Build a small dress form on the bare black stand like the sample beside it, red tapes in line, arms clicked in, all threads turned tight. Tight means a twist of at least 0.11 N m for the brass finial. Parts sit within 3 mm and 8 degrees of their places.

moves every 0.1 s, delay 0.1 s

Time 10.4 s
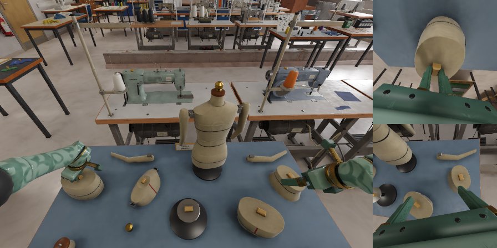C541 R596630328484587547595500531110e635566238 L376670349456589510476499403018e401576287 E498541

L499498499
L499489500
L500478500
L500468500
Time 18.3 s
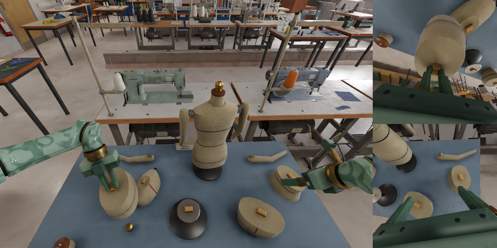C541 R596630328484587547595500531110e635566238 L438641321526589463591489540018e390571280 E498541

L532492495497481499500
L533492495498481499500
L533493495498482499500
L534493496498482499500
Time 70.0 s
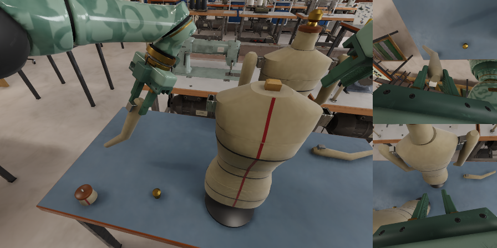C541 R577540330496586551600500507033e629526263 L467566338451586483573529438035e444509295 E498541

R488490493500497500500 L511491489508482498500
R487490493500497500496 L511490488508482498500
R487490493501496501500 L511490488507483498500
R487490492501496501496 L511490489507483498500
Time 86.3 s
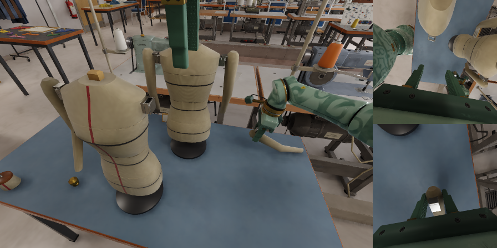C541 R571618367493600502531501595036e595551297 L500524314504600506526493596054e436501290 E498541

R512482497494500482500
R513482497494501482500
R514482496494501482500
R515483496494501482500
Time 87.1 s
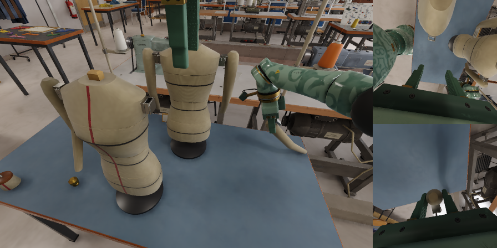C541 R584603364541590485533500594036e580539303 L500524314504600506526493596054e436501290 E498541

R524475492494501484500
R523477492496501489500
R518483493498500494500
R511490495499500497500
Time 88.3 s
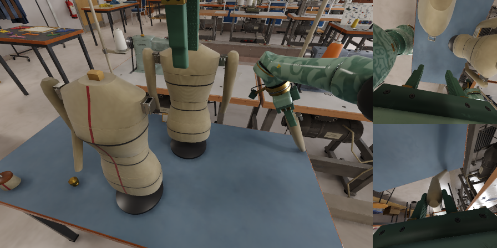C541 R594591360556580480535500594035e580532303 L500524314504600506526493596054e436501290 E498541

R500459500
R500455499500501500500
R500465499503504501500 L497500499501503501500
R500480498505509503500 L494502500502506501497
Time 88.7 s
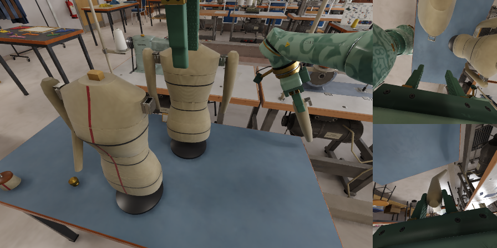C541 R594575360555581480537498593035e580523301 L500524314504600506528493596054e436500290 E498541

R500493497507513505500 L492502500503508502500
R499500496508515506500 L491503500504510502496
R498503495508516507500 L491502500504510503500
R497504495508516507500 L491502500504510503496
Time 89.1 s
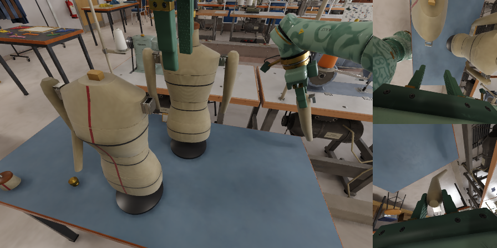C541 R593574359543588479556493583035e584522300 L496525314502599511540489591047e432500290 E498541

R495505495507517506500 L491501500504510503500
R494505494506517506500 L490501500503511502496
R492503493505517507500 L490501500503511502500
R491502493505518507500 L490501500504510503496
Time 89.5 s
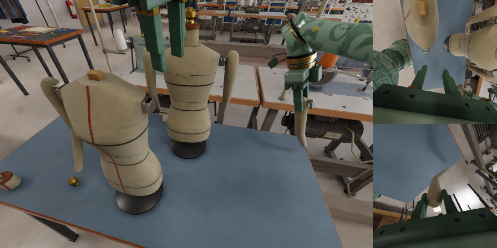C541 R591576357529593478575492566035e590523298 L492526315501599515555487583039e427500289 E498541

R490502492505518506500 L491500499504510503500
R489502492504518505500 L491500499504510502496
R488501492503518506500 L490500500503510502500
R486500491502519506500 L490500501503511503496
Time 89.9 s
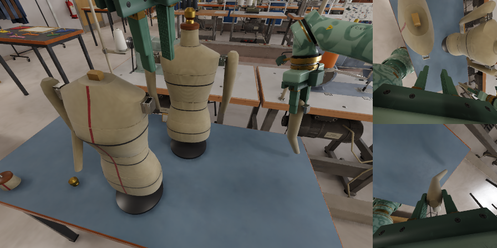C541 R586577354514597479590496543035e596525296 L488526315500598521567484573031e423500287 E498541

R485498491502519505500 L490499500504511503500
R484497490502519504500 L491498499504510502496
R483497490501519504500 L490498500504510502500
R482497490501519504500 L491498500504510503496
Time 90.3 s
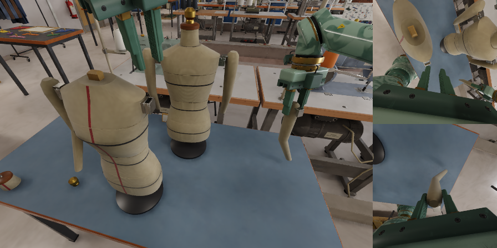C541 R579577350502598479599502515035e601527293 L484526315500596526578483560023e418499286 E498541

R481496489500519504500e511511495 L491498500503510503500
R480494489500519504500e510510495 L491497500503510502496
R478493488500519503500 L490497500504510502500
R477492488500519503500 L490497500504510502496
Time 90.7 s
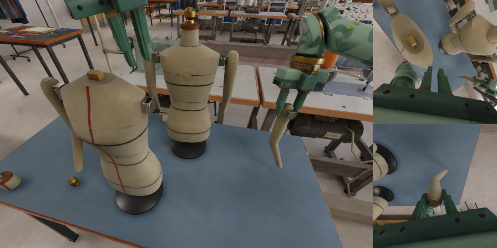C541 R571575346491598481599507487035e605530291 L480525316501595531587484547015e413499284 E498541

R477492488499519502500 L491497500504510503500
R476491488499520502500 L492497500503510503500
R475490488499520502500 L491497500503509502500
R474489487499519501500 L491496500504509502496
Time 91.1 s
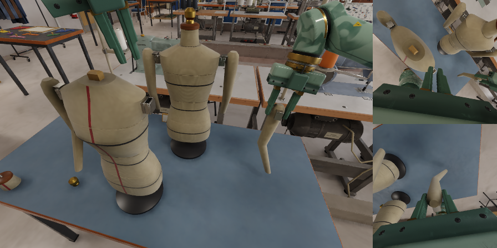C541 R560571341482597484591510459035e607533290 L476524316502593536593485533011e409499282 E498541

R474489487499519500500 L491496500504509502500
R473488487499520500500 L491496500503510502495
R472488487499520500500 L491496500503510502500
R471487487499519500500 L492496500503509503500
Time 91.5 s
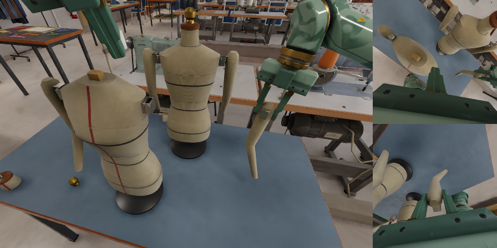C541 R549567336479597489575509435035e607535291 L473523316505592540597486519000e404500279 E498541

R471486486499519499500 L492496500503509503500
R470486486499519499500 L492496500503509502500
R469485486499519498500 L491496501504509502500
R468485486499520498500 L491496501504509502500
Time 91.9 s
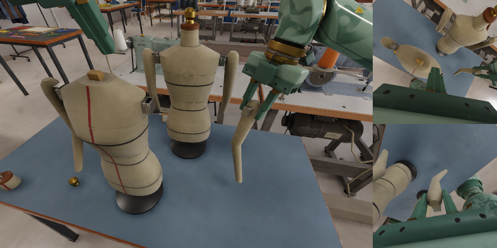C541 R536561330478597494555507417035e602535294 L469521317507590543599489505000e400500277 E498541

R468484485499520497500 L492495500503509502500
R468483485499519497500 L493495500503509502500
R468483485500519497500 L492496500503508502500
R467482486500519496500 L492497500503508502500
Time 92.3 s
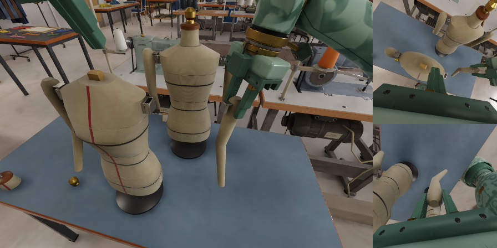C541 R522554324481598499529504404035e592532299 L466520317511588546599493491000e396501275 E498541

R466482485500519495500 L492496501503508502500
R466482485500519495500 L493497501503509502500
R465483485500518495500e462484507 L493498501503509502500
R465482485500518495500e460481504 L493499501503508502500
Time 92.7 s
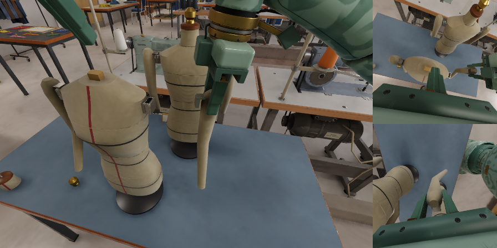C541 R508547318489599503502503400035e577524302 L463519318514586548598496478000e393503273 E498541

R464482485501518494500e460474499 L493500502503508502500
R465483486502517494500 L494502501503507502500
R471488489501513495500 L496507502502505501500
R479493492501509497500 L498509503501504501500
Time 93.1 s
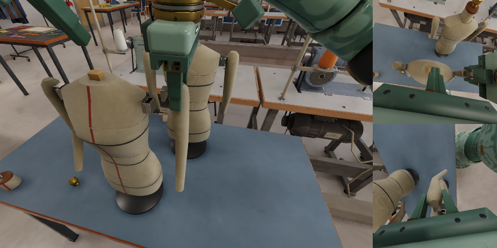C541 R494540313499600506478505403035e560514301 L460520319517585550595499469000e389506272 E498541

R489497496 L499507502
R497498498500501500500 L500502500
hold
hold
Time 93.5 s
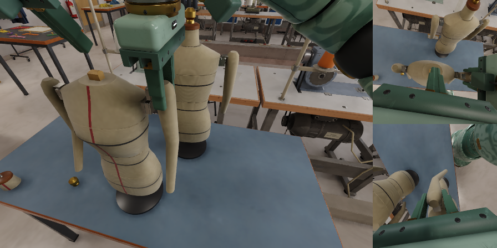C541 R490540312500600506474506404035e556513301 L460522320517585550594500467000e388507272 E498541

R498502502 L501508502
R496504503501500501500 L501516504
R496506503 L501518505500501500500
R498506501 L501515503
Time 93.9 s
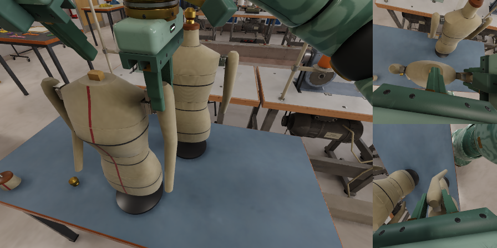C541 R489541313500600507474506404035e556514301 L460527321518585550594500466000e388510273 E498541

R499508500 L500512500
R500509499 L500508500
R500506499 L500504500
R500502500
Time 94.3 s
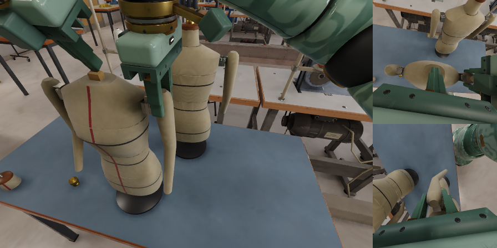C541 R489545313500600507474507404035e556517302 L460530322518585550594500466000e387512273 E498541

L500504500
hold
R500500500
R500503500
R500508500
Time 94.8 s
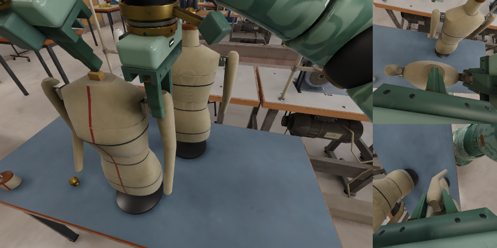C541 R489545313500600507474506404035e556517302 L460530322518584550594500466000e387512273 E498541

R500510500
R500510500
R500511501
R499509501
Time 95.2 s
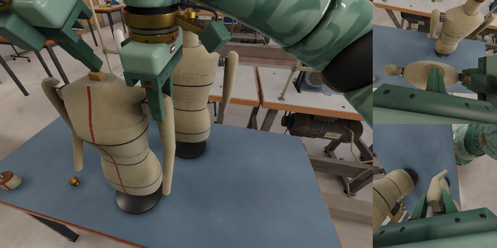C541 R489547313499600508474507404035e556519303 L460530322518584550594500466000e387512274 E498541

R499506501
R499502501
R499498501
R500495500
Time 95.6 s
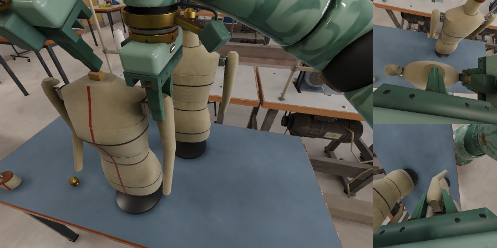C541 R489547313499600507474507404035e556518303 L460530322518584550594500466000e387512273 E498541

R500495500
hold
hold
R500496500501500501519
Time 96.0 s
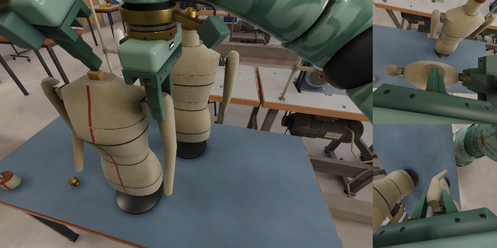C541 R489546313501600507474506404035e556517302 L460530322518584550594500466000e387512273 E498541

hold
hold
hold
R499494500 L500499499
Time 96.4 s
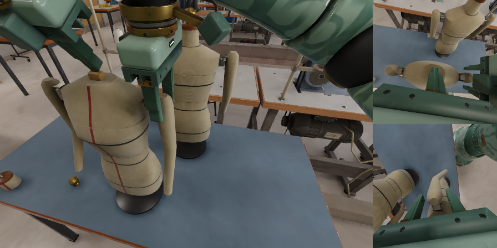C541 R489545313500600507474507404054e556517302 L460530322518584550594500466000e387512273 E498541

R500482499 L499491496
R501471497 L497481494
R503467496500499500500 L495474492
R509472497500496499500 L486480491500499498510
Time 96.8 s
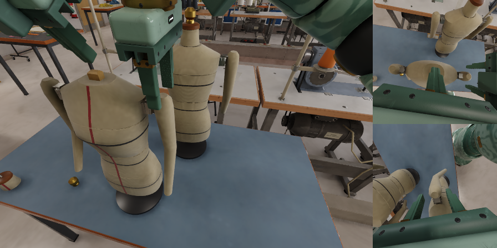C541 R490535312499600507475507403054e555509299 L459523320518585550594500466000e387508271 E498541

R518483500501492497500 L473492491499499495507
R526492502501488496500 L461504492498498493503
R531499502501485495500 L455514492497497492500
R534503502502484494500 L454520492497496493511
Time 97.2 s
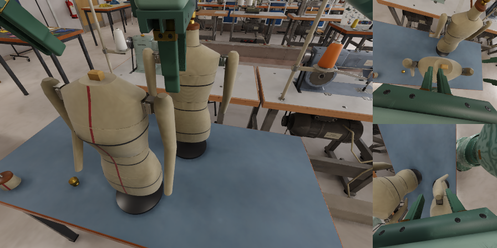C541 R500530313503600509491509401054e564503296 L444524316524584548595490469013e376516261 E498541

R534506502502484494500 L453523493497495494500
R534507502502485495500 L454526495497494495510
R533508502501485495500 L455528496497493496500
R533509502501485494500 L455530497496493497510
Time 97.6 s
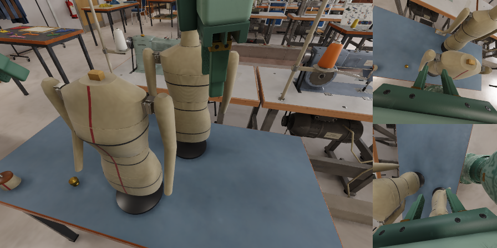C541 R514533314508599513515512402054e577503294 L425535314528584547596481477033e366529246 E498541

R533510502502485494500 L456532497496492498500
R533510503502486495500 L457533498497491499510
R532511503501486495500 L458534498497490500500
R532511503501485495500 L458535499497490500509
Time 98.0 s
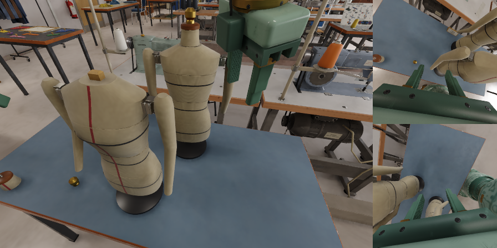C541 R528538315512598518537512408054e589504291 L406549313524585546597478490053e362536231 E498541

R531511503502485495500 L458537500497489501500
R530511502502486495500 L459537501497488502509
R530511502502486494500 L460538502498488502500
R530511503501486495500 L462539502498487503507
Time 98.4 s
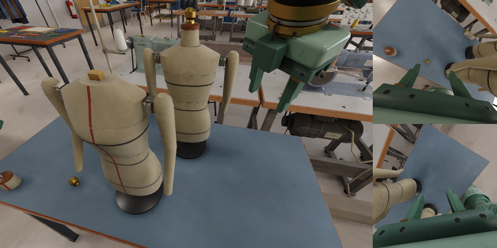C541 R541543317515596524557512419054e600507286 L389565313515587546598479507071e362540222 E498541

R530512503501486495500 L462540502498487504500
R530512503502487495500 L462540503498486504500
R529512502502487495500 L463541504499485505500
R528511502501487496500 L464542504499485506500
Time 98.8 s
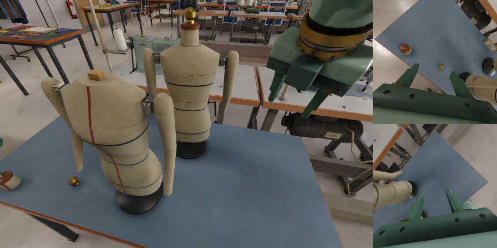C541 R553548318516594529573509432054e611511279 L373583315501589545595485527078e362540218 E498541

R527512502501487496500 L465542505499485506500
R527511503502487495500 L466543506500484506500
R526511503502487495500 L466543506500484506500
R524511502501488496500 L469542507500485506500
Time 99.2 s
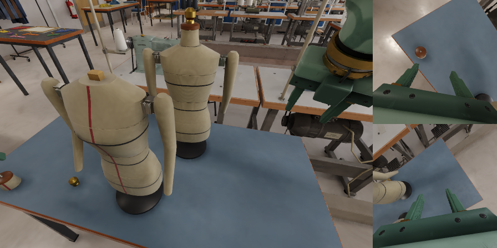C541 R565553320516593534585505448054e621516272 L358601317484589542588493548078e362541222 E498541

R523511502501489496500 L471542508501485507500
R519508502501492497500 L476536508501487506500
R513505501501495498500 L483528507501491504500
R506502500501497499500 L490517505501495503500
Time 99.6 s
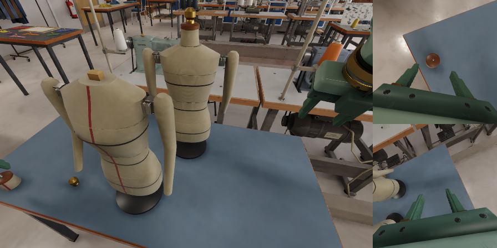C541 R573557321515591538591502459054e626521265 L347617319470587538578499563078e362544230 E498541

R502501499
L500501501
hold
hold
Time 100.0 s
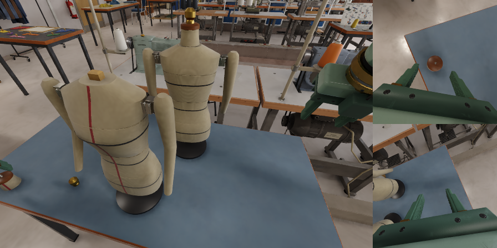C541 R573557321515591538592501460054e627521265 L346619320468587538577500564078e362545231 E498541

hold
hold
L501498500
hold
L500499500
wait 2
L497510503
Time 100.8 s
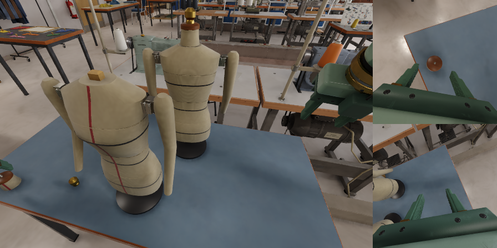C541 R573557321515591538592501460054e627521265 L346619320468587538577500564078e362545231 E498541

L493520507499500500500
L491525509
L491524510
L492520508
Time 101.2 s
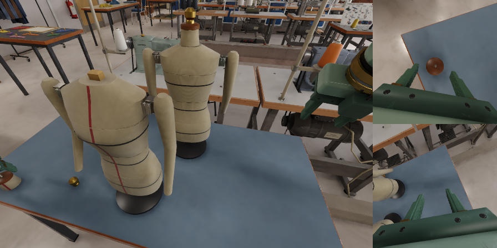C541 R573557321515591538592501460054e627521265 L343627323468587537577501564078e363548238 E498541

L494516507
L497509504
hold
hold
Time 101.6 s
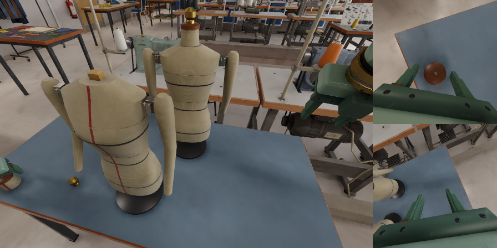C541 R573557321515591538592501460054e627521265 L341633326469587537577500564078e364550241 E498541

L500499499500501500460
L500499500500501500460
L499499500500500500460
L500499500500500500490
